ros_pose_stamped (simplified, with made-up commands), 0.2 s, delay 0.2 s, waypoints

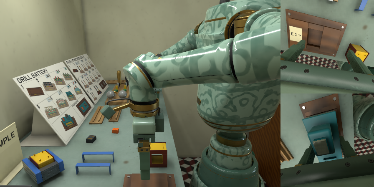R 362 -100 860, 0 -1 -100, -100 1 0, 58. L 378 400 901, 0 0 -100, 0 -100 0, 110. Base. Camera 366 833 1198, 4 -96 -29, -100 -4 -3
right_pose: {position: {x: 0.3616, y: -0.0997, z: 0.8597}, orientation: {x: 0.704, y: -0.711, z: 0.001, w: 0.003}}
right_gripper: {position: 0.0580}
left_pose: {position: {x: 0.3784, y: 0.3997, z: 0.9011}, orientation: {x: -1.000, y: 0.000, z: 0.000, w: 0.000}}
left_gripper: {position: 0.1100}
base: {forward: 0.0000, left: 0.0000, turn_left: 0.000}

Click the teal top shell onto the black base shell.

right_pose: {position: {x: 0.3607, y: -0.1000, z: 0.8475}, orientation: {x: 0.703, y: -0.712, z: -0.001, w: 0.003}}
right_gripper: {position: 0.0482}
left_pose: {position: {x: 0.3788, y: 0.3998, z: 0.9001}, orientation: {x: -1.000, y: 0.000, z: 0.000, w: 0.000}}
base: {forward: -0.0001, left: 0.0005, turn_left: -0.001}
